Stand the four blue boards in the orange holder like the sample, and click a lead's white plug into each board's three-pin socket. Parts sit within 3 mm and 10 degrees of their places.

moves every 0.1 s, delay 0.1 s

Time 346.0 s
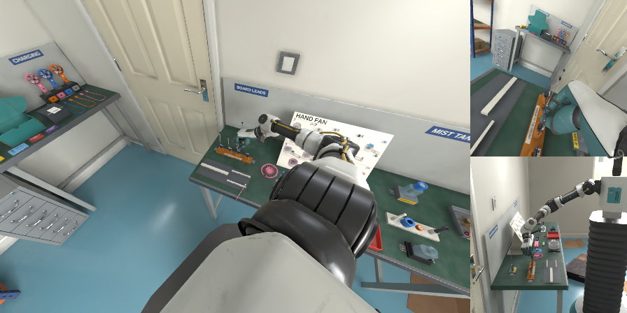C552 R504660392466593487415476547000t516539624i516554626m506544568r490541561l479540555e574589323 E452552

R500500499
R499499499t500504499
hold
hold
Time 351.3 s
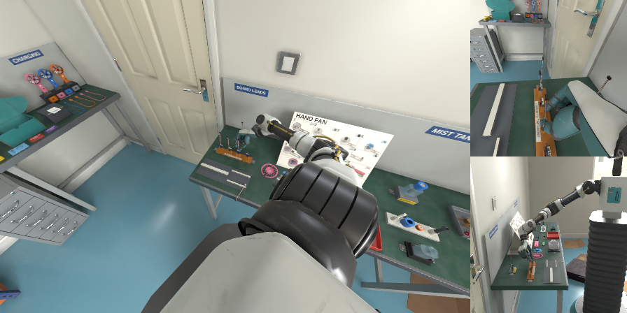C552 R505663395458585468440500580007t515531624i516562625m507544574r490541565l478539559e572592322 E452552

R501500497500520500500
R500500497500520501500
R499500497500520501500
R499500497500520501500
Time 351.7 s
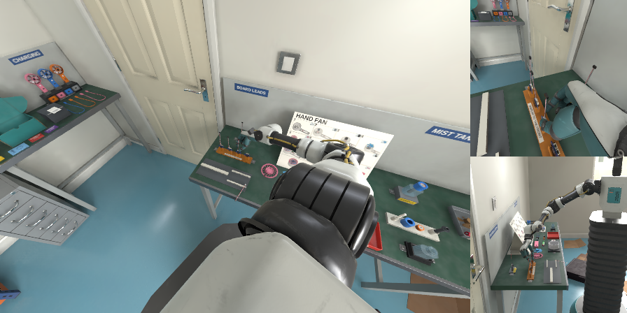C552 R505663395452585479461500592007t515531624i516562625m507544574r490541565l478539559e577592318 E452552

R499500497500519500500
R498500497500520500500
R498500497500520500500
R499500497500520500500
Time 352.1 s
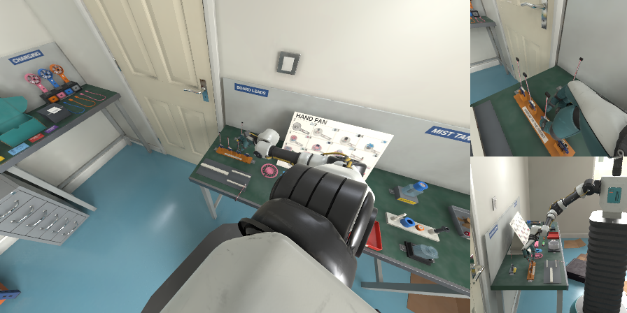C552 R505664395448585493487500599007t515531624i516562625m507544574r490541565l478539559e578598310 E452552

R500501497500521500500
R499501497500521500500
R498501498501520500500
R498500498501520500500
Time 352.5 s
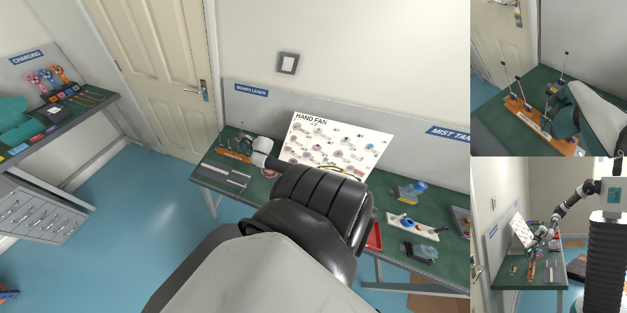C552 R505665394448585508516500599007t515531624i516562625m507544574r490541565l478539559e576605304 E452552

R499501498500520500500
R499500498500517500500
R498500498500513500500
R498500499500507500500
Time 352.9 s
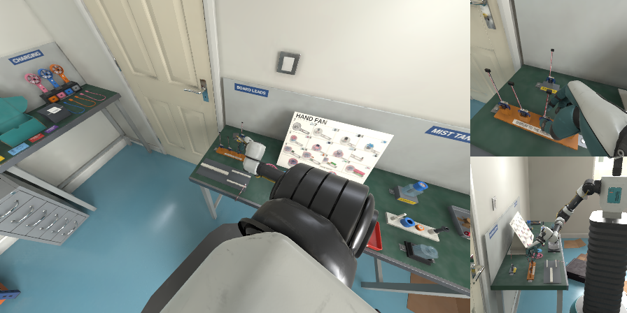C552 R505665394452585522541500591007t515531624i516562625m507544574r490541565l478539559e569613299 E452552

R499499500500503500500
hold
hold
R499499499
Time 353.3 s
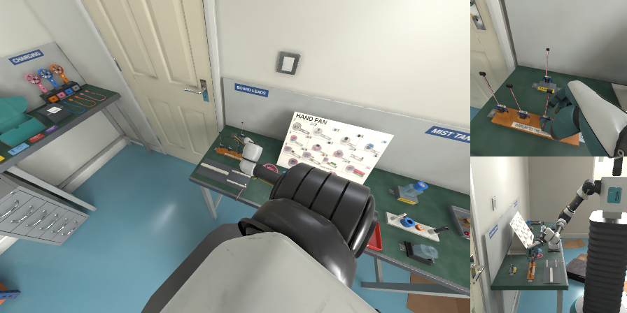C552 R506665394453585526548500588007t515531624i516562625m507544574r490541565l478539559e567615298 E452552

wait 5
R499499500
R499500501
hold
hold
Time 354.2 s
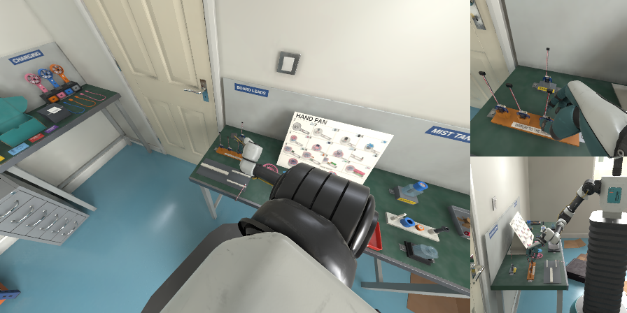C552 R505666394453585525547500588007t515531624i516562625m507544574r490541565l478539559e567615298 E452552

hold
Rt500504500i500496500
hold
Ri500495500
Rt500503500i500495500
Rt500503500i500495500
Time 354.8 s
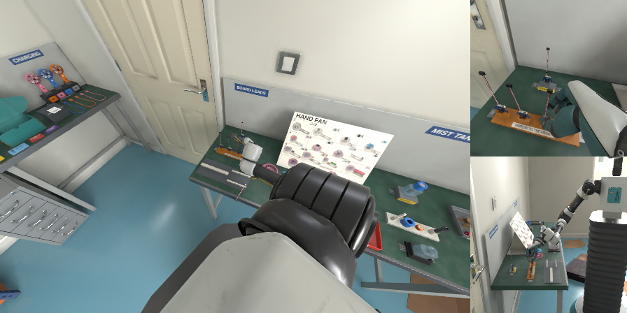C552 R505666395453585525547500588001t515535624i516558626m507544574r490541565l478539559e566615298 E452552

Rt501503500i501495500
Rt500503501i500495500
Rt500503500
Rt500505500
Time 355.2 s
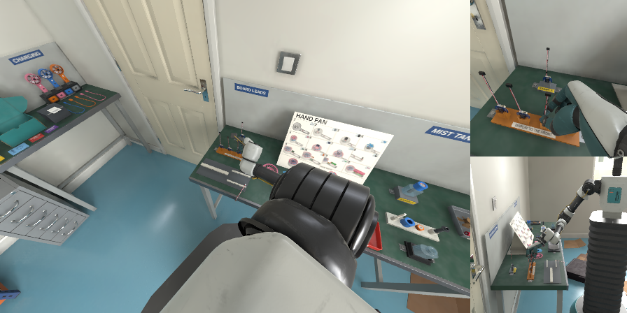C552 R505666395453585525547500588000t515538625i516553626m507544574r490541565l478539559e566615298 E452552

Rt500504499i500497499
Rt501506498i501495499m500500498r500500498l501500498
Rm500500497r500500497
Rt501505498m500500497l501500497
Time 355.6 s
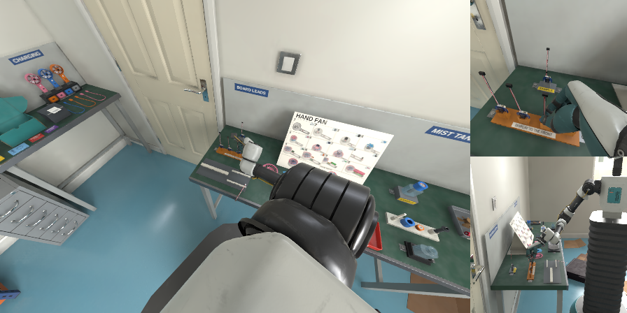C552 R505666395453585525547500588000t515539625i517551625m507544574r490541565l479539559e566615298 E452552

Rm500500497r500500497
hold
Ri501494498m500500498l500501499
R499499499t501506498m500500498r500501499l500501499
R499500499m500500498r500501498l500501499
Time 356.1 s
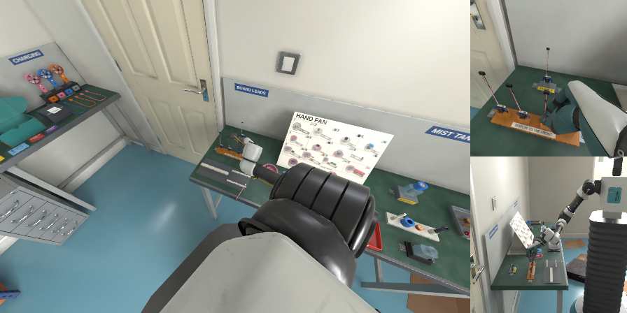C552 R505666395453585525547500588000t515539624i517551626m507544569r490541561l479539556e566615298 E452552

R499502500m500500498l500501499
R499502500
R499503500
R500503499
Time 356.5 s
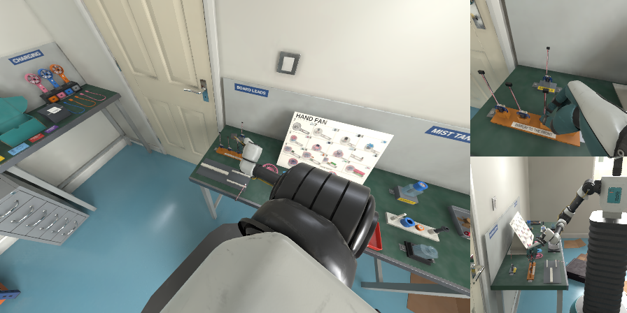C552 R505666395453585526547500588000t516539624i517551626m507544567r490542559l479541554e566616297 E452552

R500503499
R500502500
hold
hold
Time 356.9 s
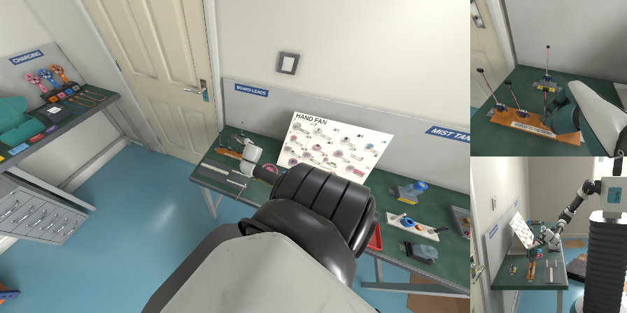C552 R505667395453584526547500588000t516540624i517551626m507544567r490542559l479541554e566616297 E452552

hold
R499499499
R499498499
R499497500
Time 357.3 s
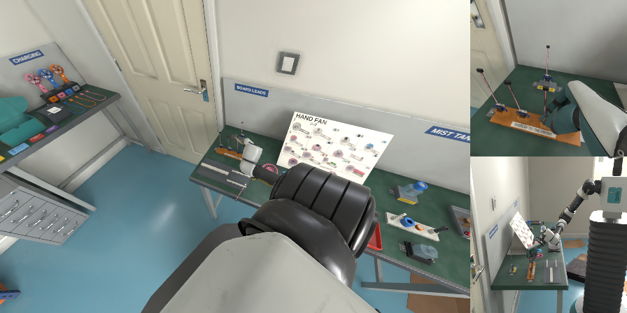C552 R505667395453584526547500588000t516540624i517551626m507544567r490542559l479541554e566616297 E452552

R499496500
R499495500
R499495499
hold
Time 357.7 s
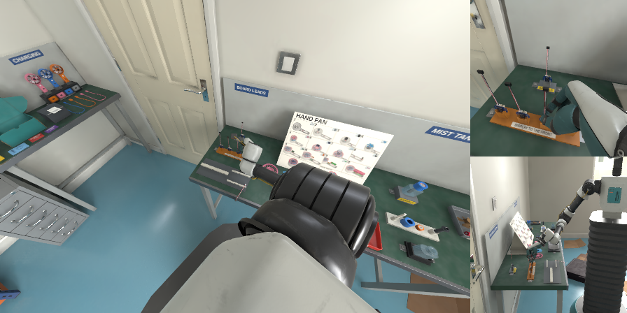C552 R505666395453585525548500588000t515539624i517551626m507544567r490542559l479541554e566616298 E452552

hold
hold
hold
R499499500
R499500500
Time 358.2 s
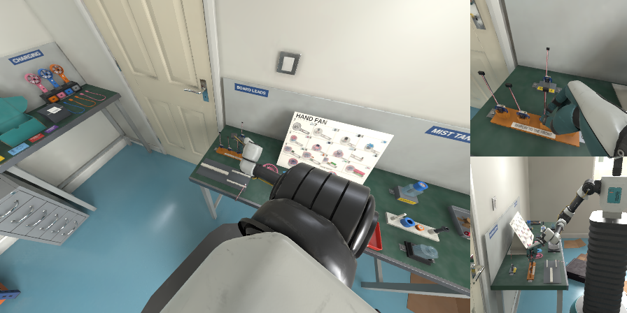C552 R505666395453585525547500588000t515539624i517551626m507544567r490542559l479541554e566615298 E452552

R499501500t501505499
R499501499t501504499
R499500499
R499500499i500495499r499500500
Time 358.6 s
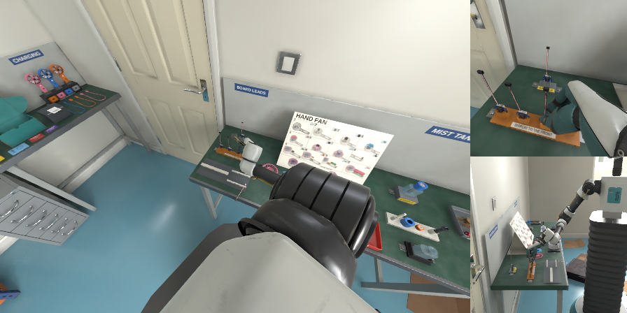C552 R505667395453585525547500588000t515539624i517551626m507544567r490542559l479541554e566616297 E452552

hold
Rm500500501r500500501l500499500
hold
hold
